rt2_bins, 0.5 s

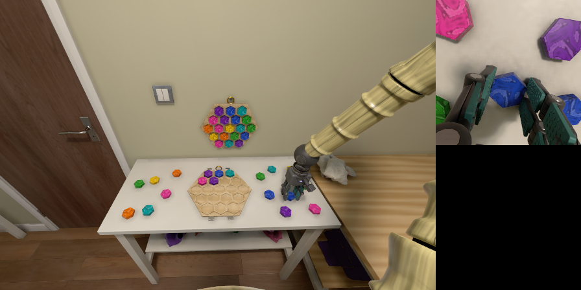R 529 -454 27, 0 0 -100, 22 97 0, 43. Base. Head -13 36. Camera 135 -21 660, 79 -18 -59, -22 -97 0

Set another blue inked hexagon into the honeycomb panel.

0 128 128 130 128 128 128 174 128 128 128 128 128
